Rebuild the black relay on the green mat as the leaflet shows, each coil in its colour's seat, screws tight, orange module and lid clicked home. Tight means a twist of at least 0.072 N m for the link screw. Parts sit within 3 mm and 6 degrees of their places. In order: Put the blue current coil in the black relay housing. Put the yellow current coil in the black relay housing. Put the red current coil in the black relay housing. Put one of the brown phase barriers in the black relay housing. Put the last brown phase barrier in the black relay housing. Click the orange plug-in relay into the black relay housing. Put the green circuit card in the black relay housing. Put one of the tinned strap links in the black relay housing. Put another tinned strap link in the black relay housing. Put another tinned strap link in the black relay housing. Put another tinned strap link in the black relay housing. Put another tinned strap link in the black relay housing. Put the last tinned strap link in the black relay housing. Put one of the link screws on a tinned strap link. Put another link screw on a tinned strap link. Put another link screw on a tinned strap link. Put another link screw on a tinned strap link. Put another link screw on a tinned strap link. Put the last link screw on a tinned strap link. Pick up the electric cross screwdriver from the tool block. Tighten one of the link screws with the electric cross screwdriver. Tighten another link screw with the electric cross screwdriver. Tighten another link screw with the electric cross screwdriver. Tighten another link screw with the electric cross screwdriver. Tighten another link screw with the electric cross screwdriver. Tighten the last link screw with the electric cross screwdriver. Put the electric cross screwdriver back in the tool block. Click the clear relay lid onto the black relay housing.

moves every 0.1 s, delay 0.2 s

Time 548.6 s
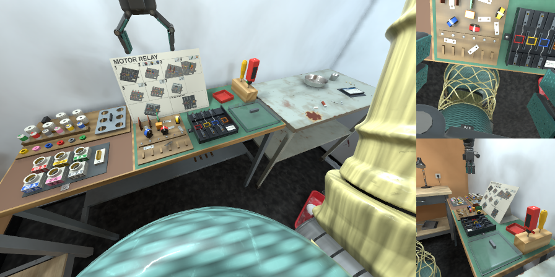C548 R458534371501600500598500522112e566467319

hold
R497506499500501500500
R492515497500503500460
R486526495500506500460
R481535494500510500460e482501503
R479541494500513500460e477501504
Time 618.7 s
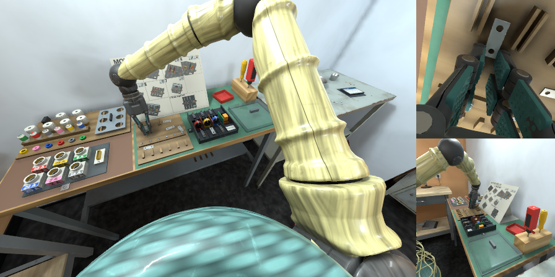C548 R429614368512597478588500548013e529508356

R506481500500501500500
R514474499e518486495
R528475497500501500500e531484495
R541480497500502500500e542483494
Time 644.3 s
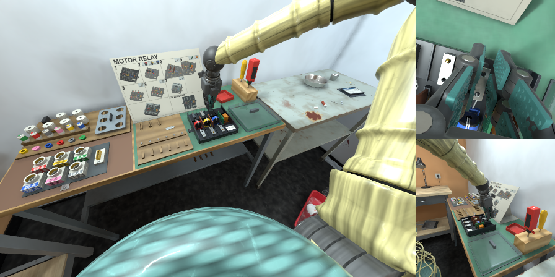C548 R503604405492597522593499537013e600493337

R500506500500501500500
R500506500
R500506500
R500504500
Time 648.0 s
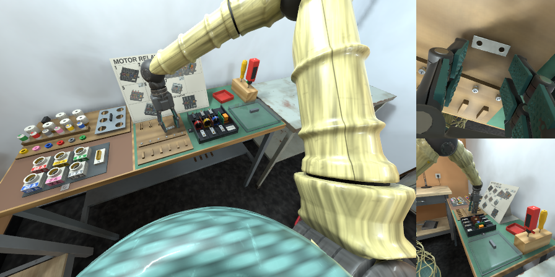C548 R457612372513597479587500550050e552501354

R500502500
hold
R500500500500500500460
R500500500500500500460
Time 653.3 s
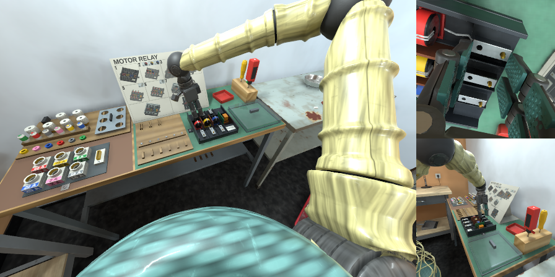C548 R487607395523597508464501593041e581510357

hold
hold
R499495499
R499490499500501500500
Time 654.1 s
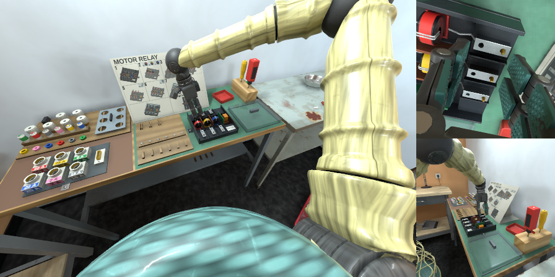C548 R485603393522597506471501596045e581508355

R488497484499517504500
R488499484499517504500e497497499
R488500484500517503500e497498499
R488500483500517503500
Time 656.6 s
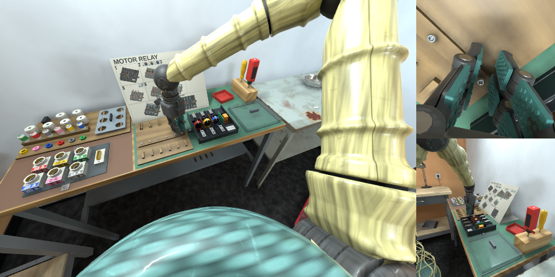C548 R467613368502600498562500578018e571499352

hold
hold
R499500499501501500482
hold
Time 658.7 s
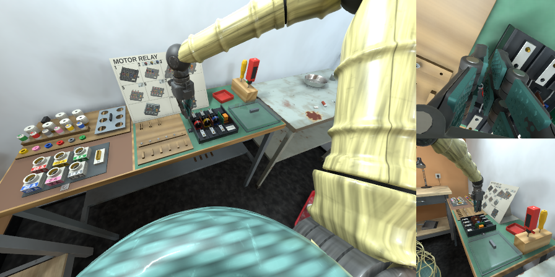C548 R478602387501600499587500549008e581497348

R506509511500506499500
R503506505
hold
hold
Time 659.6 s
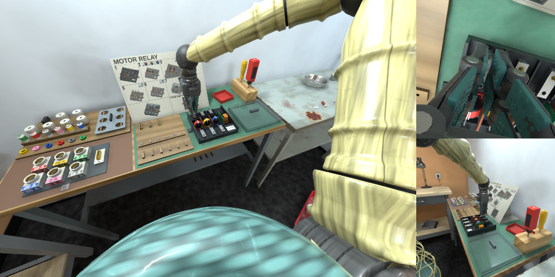C548 R482605395501600499593499536008e581498348

R502505500497500507500e519515505
R501506501
R498505500
R498506499
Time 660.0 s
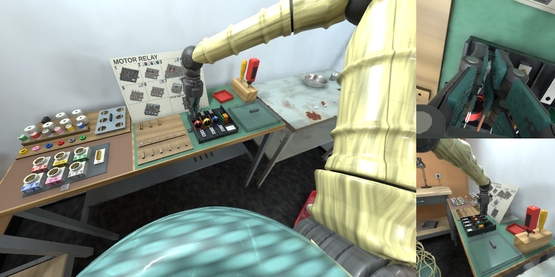C548 R482606395492600495593509536008e587502350

R500505500
hold
hold
R500501500500500500510
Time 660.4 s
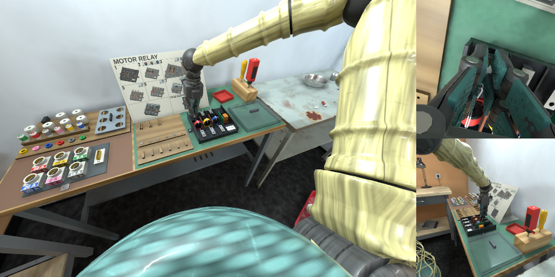C548 R482608395492600495593509536008e587503350

R500501500500500500505
hold
hold
R500495500
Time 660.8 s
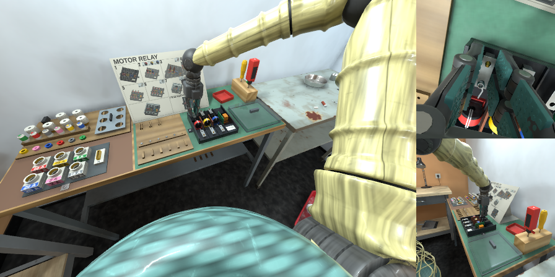C548 R482608395492600495593509536016e587503351

R500487500
R498482497500503500500
R495483493500508500500e499489492
R493488488501512499505e494486491
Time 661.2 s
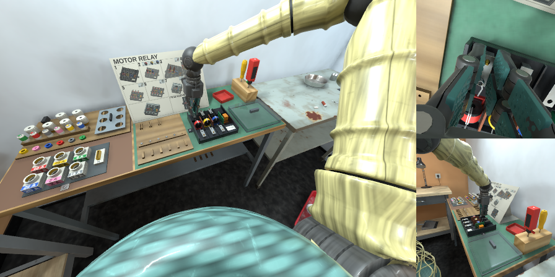C548 R483606395493600495593509536013e587502349

R491493485501515498500e489483491
R490497482500517498500
R489499482500517499500
R490501482500517499500
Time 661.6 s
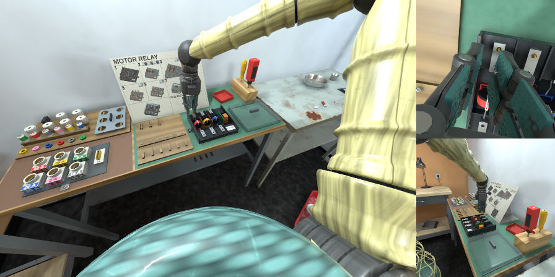C548 R479600389493600498598507517018e583494345

R490501482500517498500
R490501482499517498500e481485490
R489501482499518498500e482487491
R490501483500518499500e480486489
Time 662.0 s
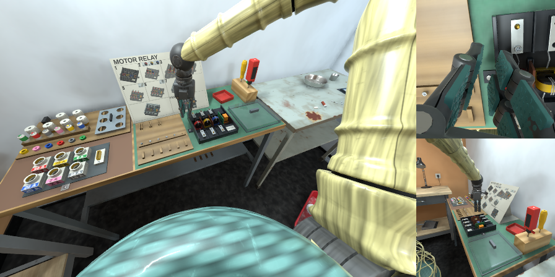C548 R475601383495600500600505495018e576488341

R490502482500517499500
R490503481499517499500
R490504483499517499500
R490506484499516498500e478490491
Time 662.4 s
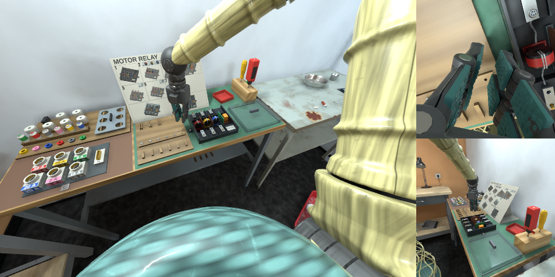C548 R471601375497600500595503468018e568481336

R491507485499515498500
R493509488499513499500
R496511492499511500500
R498511495499507500500
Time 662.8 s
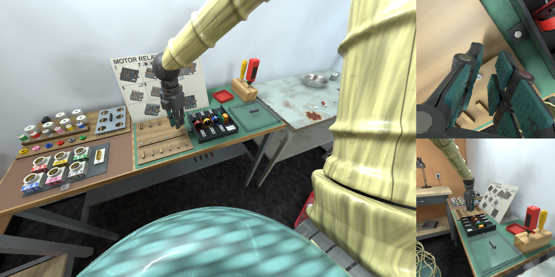C548 R466604367500600499583499444018e556475331

R499510498
R499507500
R500503500
hold
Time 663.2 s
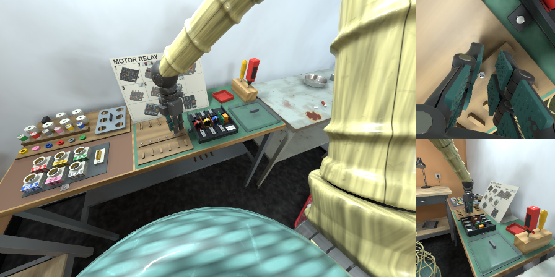C548 R465608365500600498578499437018e553476331

hold
hold
R500506500e498503504
R501512500e496504505
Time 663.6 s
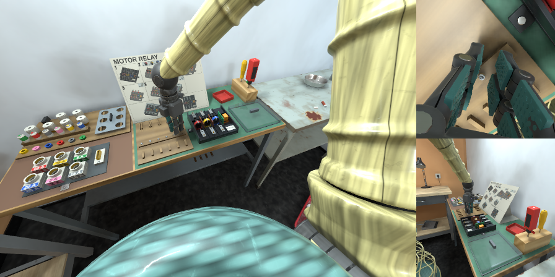C548 R465609365500600498578499437018e552476331

R500511500e495503504
R500505500e497502502
R500501499e499501500
hold
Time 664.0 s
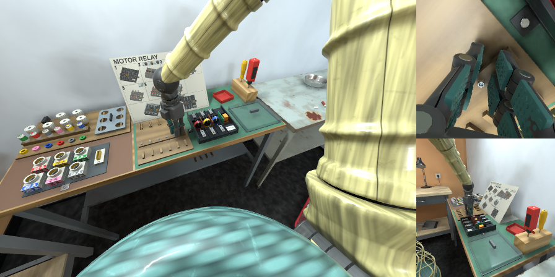C548 R466613366500600498578499437018e551477333

R500500500501500500482
hold
hold
hold
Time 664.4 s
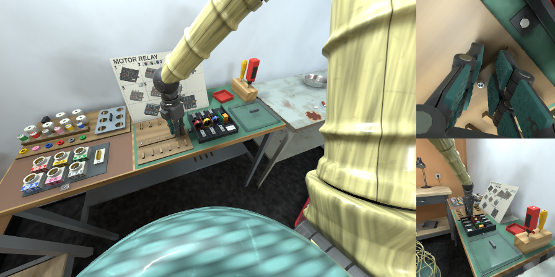C548 R466613365500600499578499437011e551477332

hold
hold
R499496500
R499492500
R500488499
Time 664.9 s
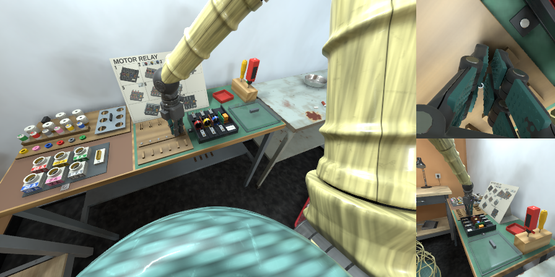C548 R466613365500600499578499437008e551477332

R502485499e510497497
R509482500500505500500
R520481500500510500500
R531485499500515499500
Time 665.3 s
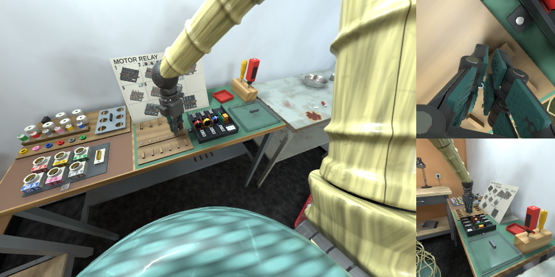C548 R467607365500600499576500435008e555474329

R539490499500518499500e525487480
R544495499500519499500e528489481
R545498500500519500500
R540500499500517499500
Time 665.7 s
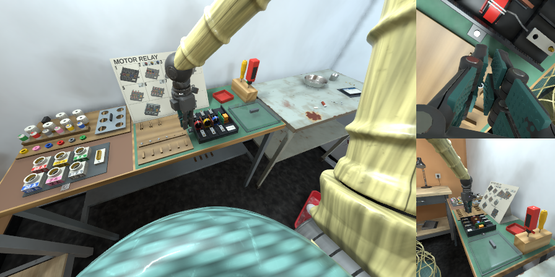C548 R483602365500600500558499418008e566469321

R533502499500514499500
R523506500500510499500e506496492
R514508500500506499500e501499498
R506507500500503499500e498500500
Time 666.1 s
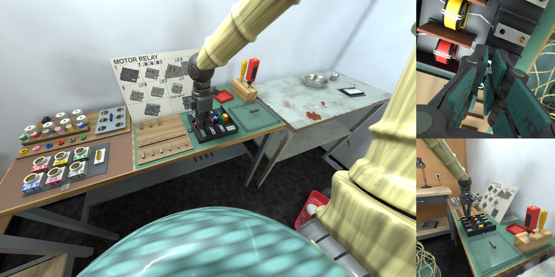C548 R498603365500600500539500408008e572465314

Re498500500
hold
hold
R499501499501500499500
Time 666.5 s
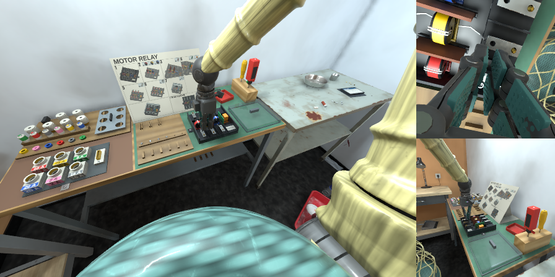C548 R499605365501600500536499407008e572465314

R499503499
R499505499
R500506500
R500506500
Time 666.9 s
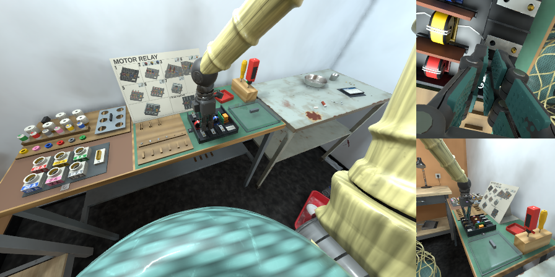C548 R499606365502600500536500407008e569465314

R499504500
R500502500
hold
hold
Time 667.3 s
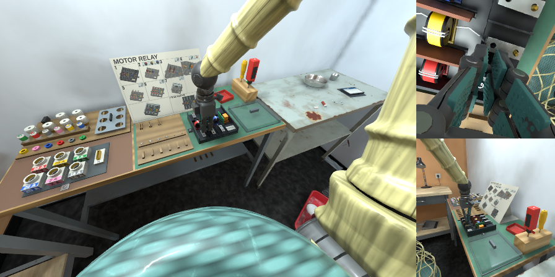C548 R499608365502600500536500407008e568465315

R500501500500499499510
R499501500500499499505
hold
R500500500
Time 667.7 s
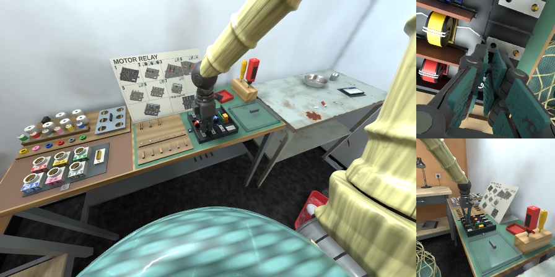C548 R499608365502600500537500407013e568465315

R500495500
R500487500e509497494
R494481499e507496492
R484482497e497496494
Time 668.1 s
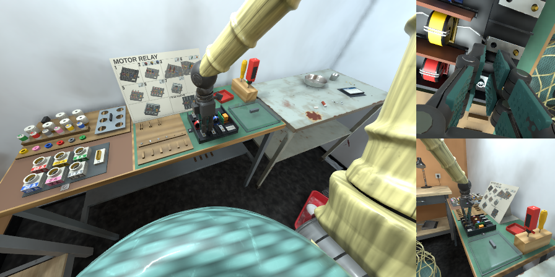C548 R499605365502600500537500407013e569465314

R470488496500500500504e484497499
R458496496500500501500e471500505
R451501495e463502509
R448503494e460504509
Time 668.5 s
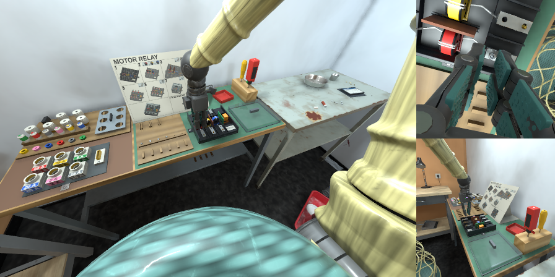C548 R487600363502600501537500407017e563464313

R450505494500500501500e461505509
R453509494500500502500e463507509
R463512496e469508508
R475515497e477508508
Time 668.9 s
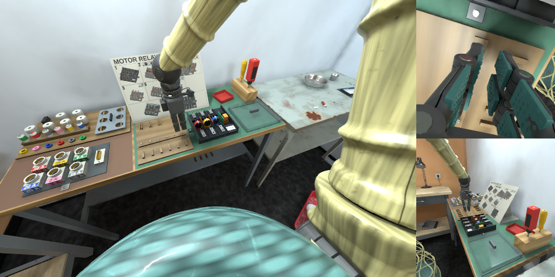C548 R466602361501600501537500407017e545466317

R487514499
R496513499
R500508499
hold
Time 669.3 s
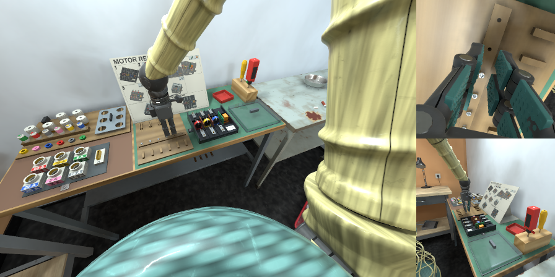C548 R459608360501600501537500407017e538468319

R500500500
hold
hold
R500506500
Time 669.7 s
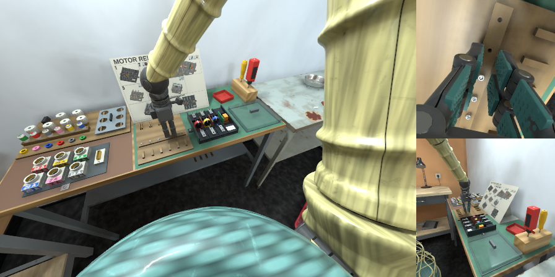C548 R459609360500600501537501407017e537469320

R500511500500501500500
R499510500
R500506500
hold
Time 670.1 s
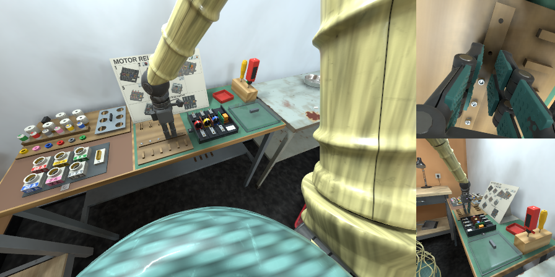C548 R459613360500600501536500407017e535470321

hold
R499500500500500500483
hold
hold
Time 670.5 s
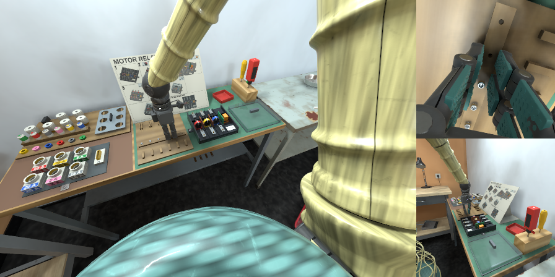C548 R459613360500600501536500407014e534470321

hold
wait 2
R500496499
R500492499
R500488500e509497499
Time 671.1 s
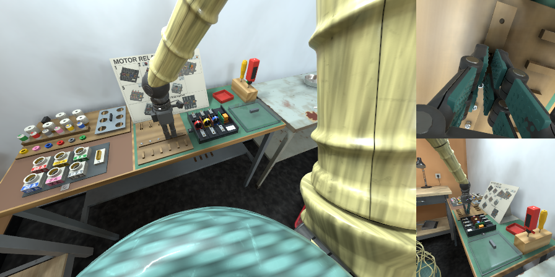C548 R459613360500600501536500407008e534470321

R502485501
R509482508
R518480516
R529484526e532501505
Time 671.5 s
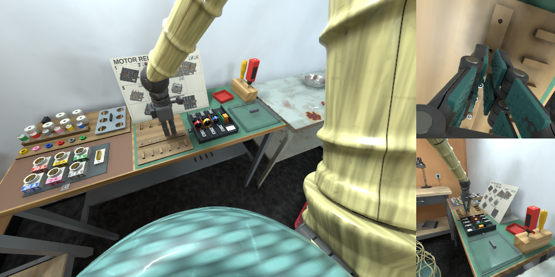C548 R460608360500600501536501407008e537469320

R537492533e535505510
R540497536e534507512
R542498537500500499500e532508511
R541499536e530509510
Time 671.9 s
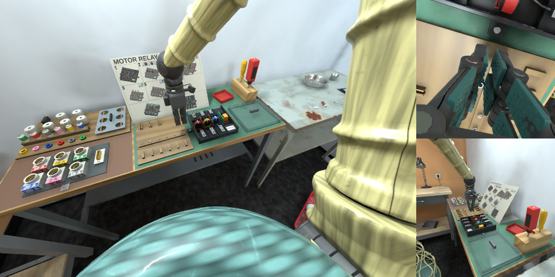C548 R475602375500600500536500407008e555469323

R540499536e528509509
R537501533e524509508
R532503528e519509508
R521506520
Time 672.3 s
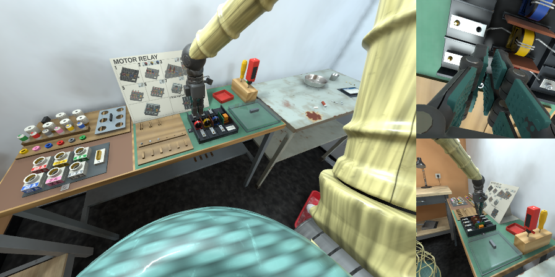C548 R491602388500600500536500407008e565473326

R511509511
R504506504
hold
hold
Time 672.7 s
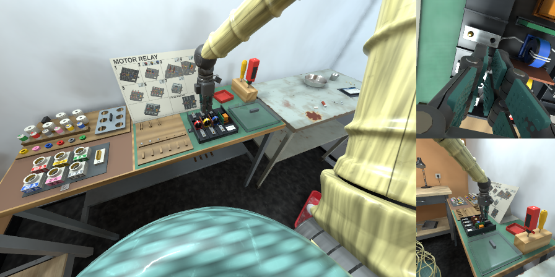C548 R499605396501600500536500407008e571476330

R500500500
hold
R500497500
R500495500
R499496499502500497500
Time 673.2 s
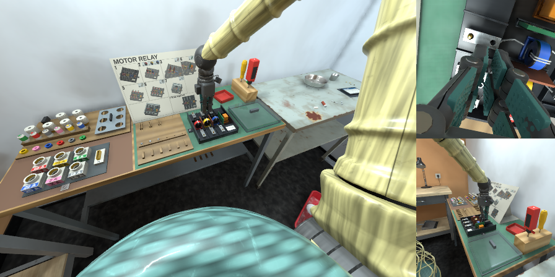C548 R499604396501600500536500407008e571476329

R499499499505500495500
R498500498508500493500
R499500498510499491500e464484483
R499500498509499491500
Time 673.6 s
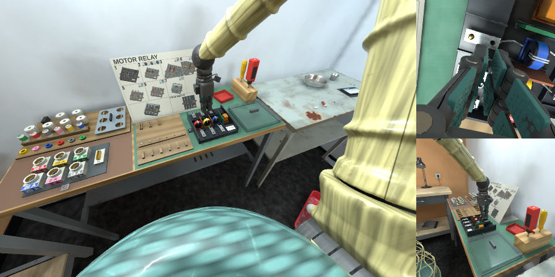C548 R499604396505600505536503407008e567474327

R499500499507500493500
R499500499506500495500
R500500499504500496500
R500500499502500498500
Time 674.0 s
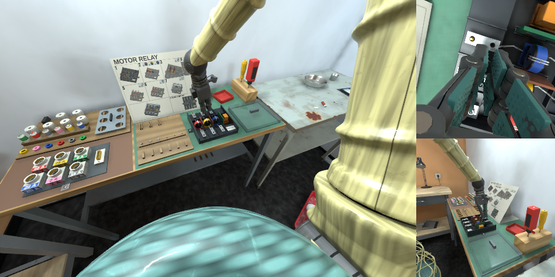C548 R499604395517597518538510408008e550467319

R500500500
hold
hold
hold
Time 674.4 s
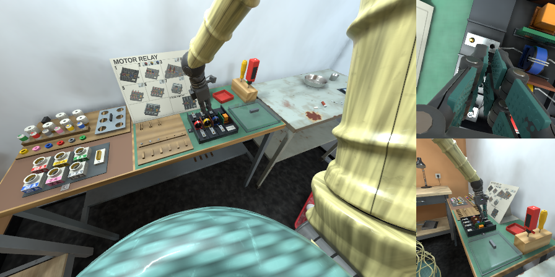C548 R499604395519596520538511408008e547466318

hold
R500501500498500505500
R500502500497500509500
R502503501496499511500
R501503501496499512500
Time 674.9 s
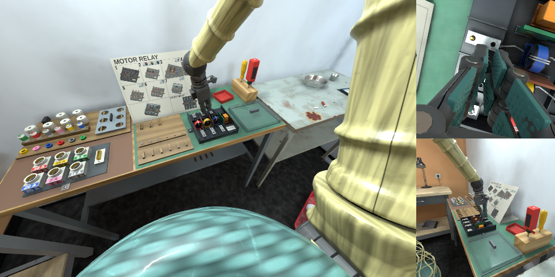C548 R499604395513598518537512408008e553467320

R501503501496500512500e544514514
R501503500496499511500
R501503500495499511500
R501503500496500510500
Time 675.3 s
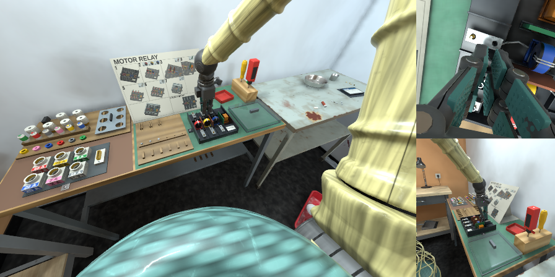C548 R499606395498599512536512408008e566471324

R501504501498500507500
R500505500
R499505499
R499505499
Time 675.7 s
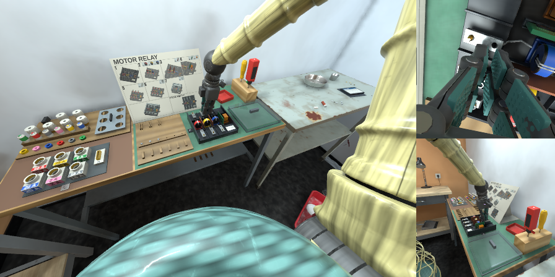C548 R500608396486599508535512407008e581478329

hold
hold
R500503500
R500501500
R499500500
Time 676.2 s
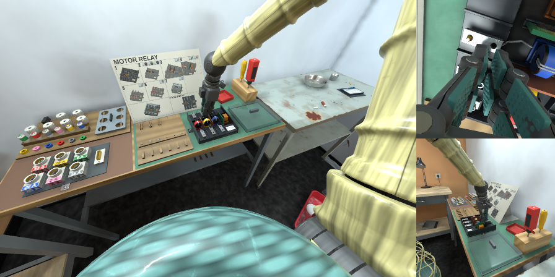C548 R500608396486599508535513407008e580477329

hold
R499501500
R500503500
R500504500e502504504
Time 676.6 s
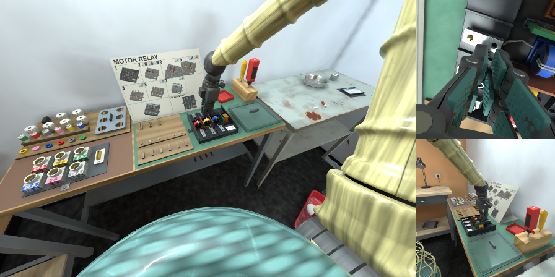C548 R500608396486599508535513407008e580477329

R500505500
hold
R500506500
hold
